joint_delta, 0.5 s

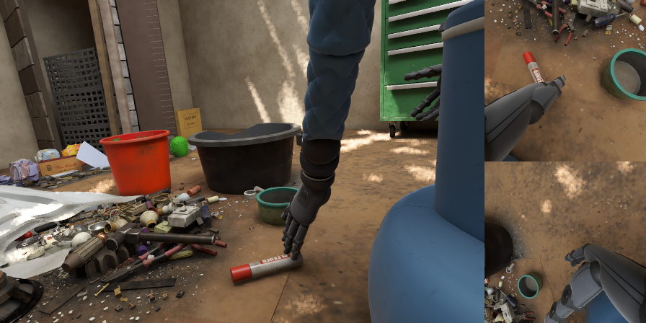R joints 11 -2 -11 108 22 -74 92, 484 -53 343, 11 91 -41, 24 -42 -88, 96, tips 17 -13 122, 29 106 123, 6 107 125, -18 107 121. L joints 4 10 -10 62 1 -18 122, 350 260 96, 45 -57 -69, 4 -75 66, 27, tips 58 -103 74, 33 -140 100, 6 -154 100, -22 -147 93. Torso joints 13. Camera -244 457 398, 97 -5 -24, -7 -99 -10

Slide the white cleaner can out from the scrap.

R500500500501500499500500t500500500i500500500m500500500r500500500 L500486519491517516515499t500500500i501498497m500503503r501504506
